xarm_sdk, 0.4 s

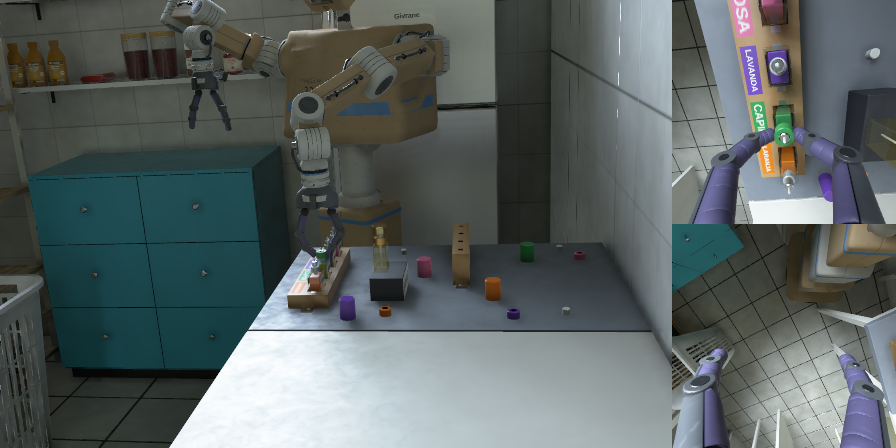R 308 -269 307, 0 0 -100, 0 100 0, 126, tips 0 -74 146, 0 74 147. L 531 295 87, 0 0 -100, -44 90 0, 18, tips 0 18 146, 0 -16 146. Base. Camera 1704 1317 581, -74 -61 -27, -62 78 -7
right.set_servo_cartesian([308.0, -269.3, 306.9, 179.8, -0.2, 179.9])
right.set_gripper_position(850)
right.move_thumb(0.0, -74.4, 146.1)
right.move_index(0.0, 73.7, 146.7)
left.set_servo_cartesian([530.6, 295.0, 86.5, -179.9, -0.1, -153.9])
left.set_gripper_position(119)
left.move_thumb(0.0, 17.9, 145.8)
left.move_index(0.0, -16.3, 145.9)
base.move(0.0, 0.0, 0.0)

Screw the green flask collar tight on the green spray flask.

right.set_servo_cartesian([308.1, -269.3, 307.1, 179.8, -0.2, 179.9])
right.move_index(0.0, 73.6, 146.8)
left.set_servo_cartesian([530.7, 295.1, 86.7, -179.9, 0.4, -206.2])
left.set_gripper_position(17)
left.move_thumb(0.0, 5.4, 140.8)
left.move_index(0.0, 1.4, 138.4)
base.move(0.0, 0.1, 0.0)
